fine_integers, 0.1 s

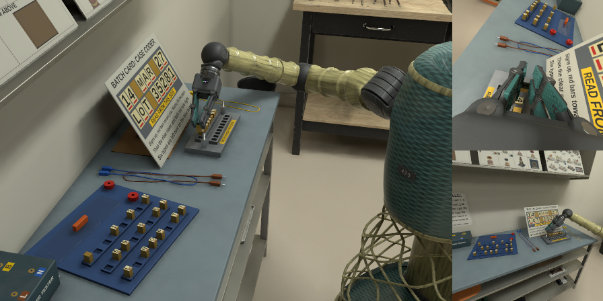R 551 -522 100, 58 55 -60, 69 -72 0, 15. Base. Camera 1295 830 939, -45 -72 -52, -85 53 1
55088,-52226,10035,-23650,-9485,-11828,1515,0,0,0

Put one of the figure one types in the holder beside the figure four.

54847,-52457,8445,-23603,-9495,-11744,846,-3,16,-3
